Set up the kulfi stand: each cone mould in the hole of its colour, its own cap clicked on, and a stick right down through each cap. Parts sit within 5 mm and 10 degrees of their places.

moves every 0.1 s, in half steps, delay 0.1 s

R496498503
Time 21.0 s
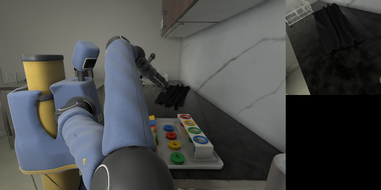C515 R512533456532549581577537447153t500408677i515590678m485590678e495546294

B496499500
B486496500
B473491500
B460487500
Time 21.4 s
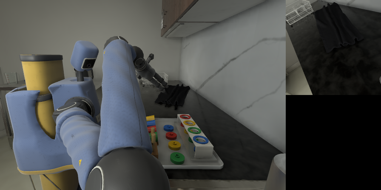C515 R508533455532549581577537448153t500408677i515590678m485590678e492546293

R494496499 B450485500
B444483500
B442482500
B443482500
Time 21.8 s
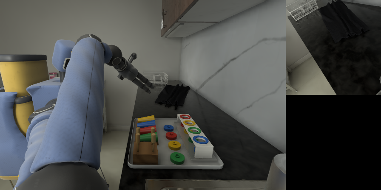C515 R487532446532549581577537448153t500408677i515590678m485590678e473546285

B449484500
B457487500
B469491499
B482494499
